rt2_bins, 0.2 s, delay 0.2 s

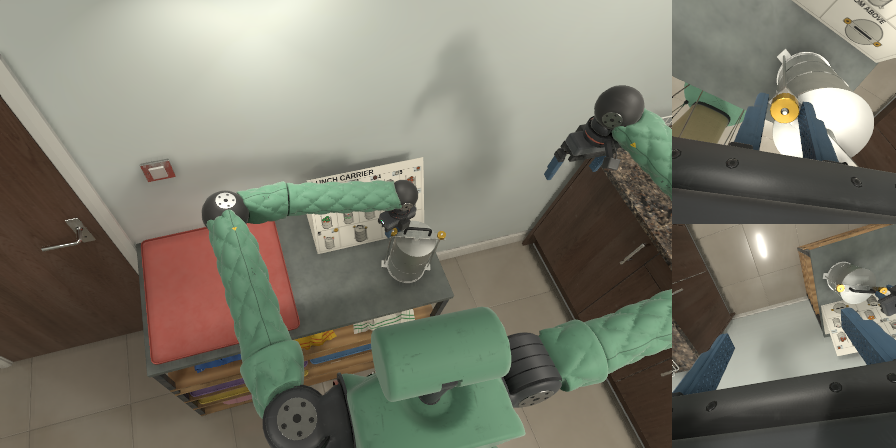R 474 -510 692, 0 0 -100, 0 100 0, 110. L 632 -171 251, 0 0 -100, 33 -94 0, 32. Base. Camera -71 227 1611, 49 -14 -86, -23 -97 3

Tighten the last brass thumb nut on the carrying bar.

0 128 128 128 128 128 128 0 127 128 128 128 128 211 181 128 128 128
